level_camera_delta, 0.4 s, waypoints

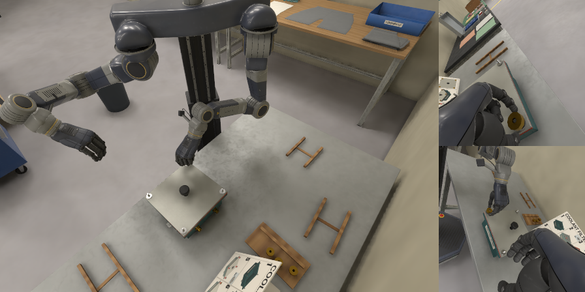R -468 595 498, -1 100 0, 100 1 -4, 40, tips 15 19 124, 21 74 126, 4 74 125, -13 75 122, -28 76 109. L -181 789 590, 0 100 0, 65 0 76, 17, tips 7 -26 124, 22 -71 125, 7 -45 70, -10 -42 63, -22 -41 56. Base. Camera 916, -4 76 65, 100 5 0

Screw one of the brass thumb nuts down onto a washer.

R500500500500500500501t500500500i500499500m500500500r500500500l500500500 L500500500500500500483t510486497i494515497m500500499r500500500l501500499 B500500500
